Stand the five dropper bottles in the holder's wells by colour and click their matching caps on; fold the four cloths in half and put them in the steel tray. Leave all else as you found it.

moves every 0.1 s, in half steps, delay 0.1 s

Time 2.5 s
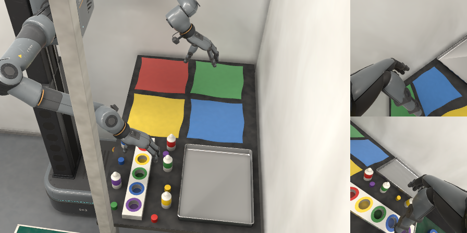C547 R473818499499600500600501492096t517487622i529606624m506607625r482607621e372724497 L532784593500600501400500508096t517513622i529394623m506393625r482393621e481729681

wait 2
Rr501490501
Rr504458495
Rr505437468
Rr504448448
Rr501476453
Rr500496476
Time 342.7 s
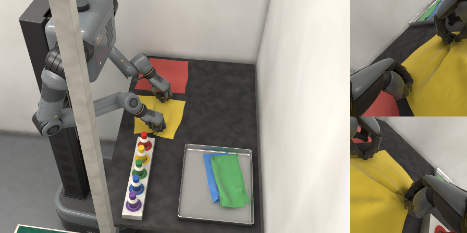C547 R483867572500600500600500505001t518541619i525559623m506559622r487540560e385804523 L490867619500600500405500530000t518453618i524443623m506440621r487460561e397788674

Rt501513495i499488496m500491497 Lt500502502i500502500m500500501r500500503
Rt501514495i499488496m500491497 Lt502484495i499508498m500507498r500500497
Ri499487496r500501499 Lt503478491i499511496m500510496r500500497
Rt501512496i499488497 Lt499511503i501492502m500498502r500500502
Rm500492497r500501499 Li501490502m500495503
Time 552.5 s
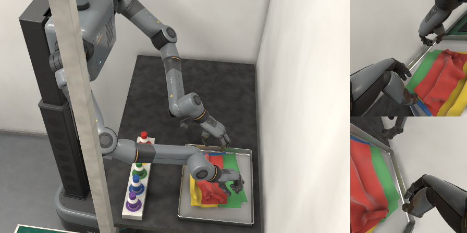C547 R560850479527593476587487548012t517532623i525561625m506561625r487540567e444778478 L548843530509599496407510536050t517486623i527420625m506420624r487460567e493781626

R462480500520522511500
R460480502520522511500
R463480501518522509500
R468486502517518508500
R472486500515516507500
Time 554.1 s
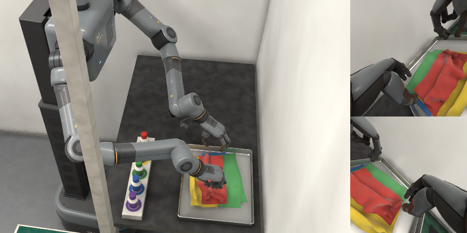C547 R542841480507600501599493510012t517532623i525561625m506561625r487540567e426779472 L548843530509599496407510536050t517486623i527420625m506420624r487460567e493781626

R487484513500498497500t500487500i501513500m500513500 L488484521t500513500i501487500m500487500
R482480516t500483500i502516500m500516500 L483478528498502499500t500512500i501488500m500488500
R475476521500496497500t500482500i502518500m500518500 L477472535500502497500t500508500
R472470526501496496500t500481500i502518500m500518500 L474468543500502497500
R467464532501494496500t500484500i501515500m500516500 L470460550
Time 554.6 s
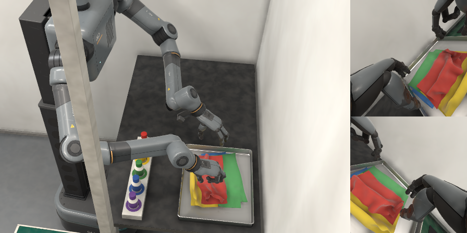C547 R537836485509600501599491512054t517512624i527582625m506582625r487540567e420778470 L544837537511599495408512537078t517501624i528406625m506406624r487460567e493782638

R461460536501494496500 L465456557500502497500e498490570
R460456537501494496500 L463452560
R459456539501494496500 L463452563500502497500
R461458536501494498500i500501500 L467454558
R464462533501494498500 L468460553500502500500
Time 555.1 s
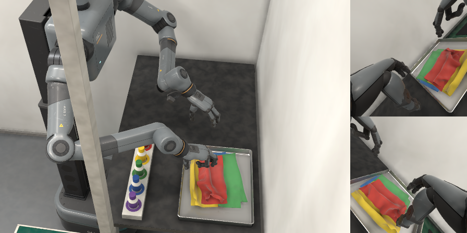C547 R527824495514599502598486517079t517499624i528594625m506595625r487540567e409774467 L534825553514599494409515539079t517501624i528405625m506405624r487460567e491779657

R469468529501494496500 L471464546500502500500
R473472524 L475468541501502498500
R477474523501496498500 L479472537501502498500e493482541
R479476519501496498500 L481474531e495482535
R482482516 L486480524
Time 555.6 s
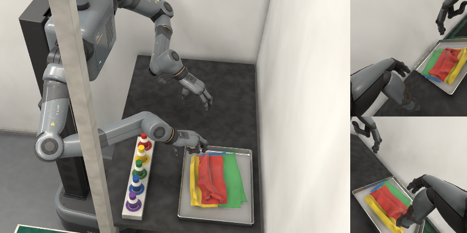C547 R519815502516599503596483522080t517499624i528595625m506595625r487540567e402771466 L527816565515599493410517540079t517501624i528405625m506405624r487460567e488775670

R487486513501498498500 L489484520500500500500
R491490508 L492488514
R493494505500498500500 L494492511
R498498503 L496498505
hold
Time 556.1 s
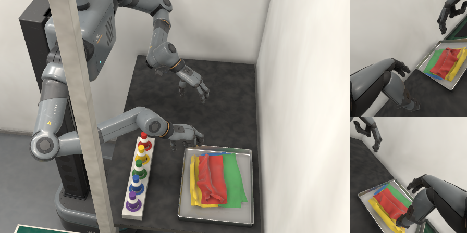C547 R516812505517598504596482523080t517499624i528595625m506595625r487540567e401770466 L525812569515599493410517540079t517501624i528405625m506405624r487460567e487773673

L500500500
hold
L500500500500502497500
hold
L500500500500500500500
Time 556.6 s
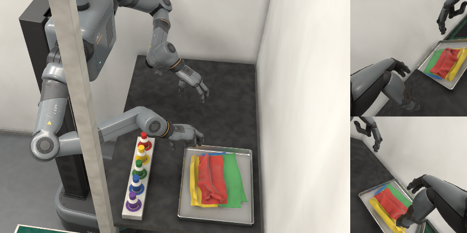C547 R516812505517598504596483523080t517499624i528595625m506595625r487540567e401770466 L525812569516598493411518541079t517501624i528405625m506405624r487460567e486773674

hold
hold
hold
hold
hold
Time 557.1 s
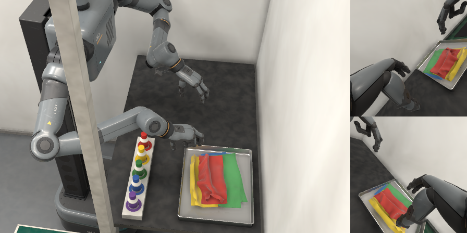C547 R516812505517598504596483523080t517499624i528595625m506595625r487540567e401770466 L525812569516598493410517541079t517501624i528405625m506405624r487460567e487774674

hold
hold
hold
hold
hold
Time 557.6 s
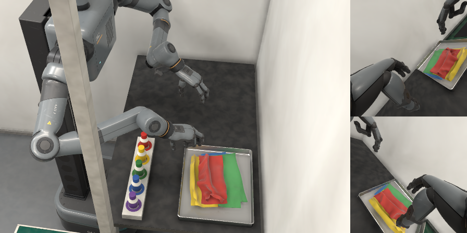C547 R516812505517598504596483523080t517499624i528595625m506595625r487540567e401770466 L525812569516598493410517541079t517501624i528405625m506405624r487460567e487774674

done
